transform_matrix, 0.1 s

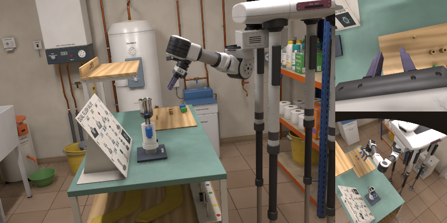R 596 -158 220, 57 8 -82, 14 -99 0, 39. Base. Camera 483 1548 572, 8 -96 -28, -99 -5 -10
matrix: 0.807 0.141 0.574 0.596 0.116 -0.990 0.080 -0.158 0.579 0.002 -0.815 0.220; gripper: 0.039
base: 0.000 0.000 0.000

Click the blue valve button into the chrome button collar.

matrix: 0.763 0.132 0.633 0.584 0.102 -0.991 0.084 -0.211 0.638 0.001 -0.770 0.201
